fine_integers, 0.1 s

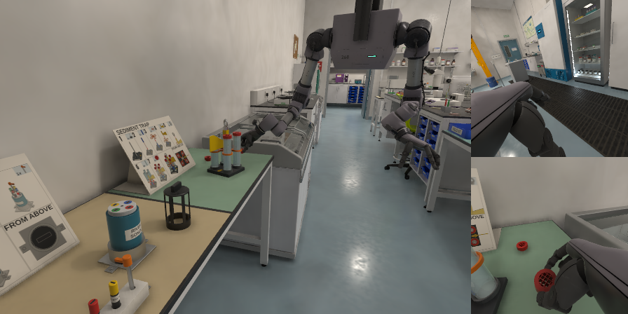R 331 -515 872, 52 -16 -84, -39 -92 -6, 23, tips 15 19 124, 23 70 126, 5 45 63, -12 43 56, -28 39 51. L 323 315 931, 44 12 -89, -16 -96 -21, 96, tips 15 12 123, 26 -105 124, 5 -106 125, -16 -106 122, -40 -102 103. Base. Camera 1597 292 1284, -80 -53 -29, -56 83 0
33102,-51496,87237,28973,-6206,8737,2343,1524,1904,12430,2254,7015,12570,500,4479,6321,-1177,4282,5602,-2760,3945,5068,32330,31507,93063,-28823,3118,-6505,9600,1501,1199,12308,2592,-10544,12443,500,-10620,12530,-1612,-10640,12166,-3973,-10204,10317,0,0,0

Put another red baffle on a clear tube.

33266,-51457,87291,29011,-6196,8776,796,1779,3319,12205,2161,5681,12147,500,4481,6313,-1157,4207,5564,-2739,3952,5061,32517,31546,93112,-28781,3094,-6514,9600,1500,1195,12310,2592,-10540,12445,500,-10616,12531,-1612,-10642,12165,-3972,-10202,10318,-3408,-4244,941
